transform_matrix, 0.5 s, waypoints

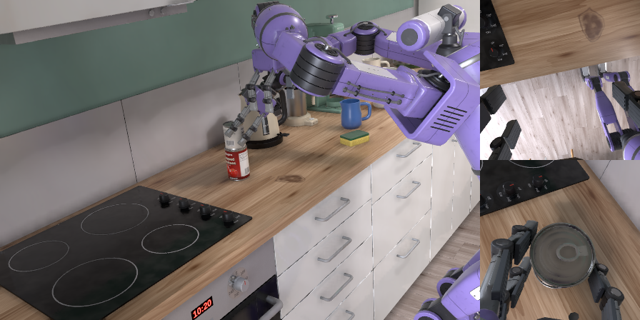R 709 257 160, 44 55 -71, 78 -62 0, 71. L 478 317 289, 0 0 -100, 0 -100 0, 128. Camera -385 1447 665, 63 -69 -35, -76 -64 -11
right matrix: 0.441 0.782 0.440 0.709 0.552 -0.623 0.554 0.257 0.708 -0.001 -0.707 0.160; gripper: 0.071
left matrix: 1.000 0.001 -0.001 0.478 0.001 -1.000 -0.001 0.317 -0.001 0.001 -1.000 0.289; gripper: 0.128

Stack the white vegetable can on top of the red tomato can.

right matrix: 0.440 0.782 0.441 0.708 0.553 -0.623 0.553 0.255 0.707 0.000 -0.707 0.162; gripper: 0.128
left matrix: 1.000 0.001 -0.001 0.478 0.001 -1.000 -0.001 0.318 -0.001 0.001 -1.000 0.289
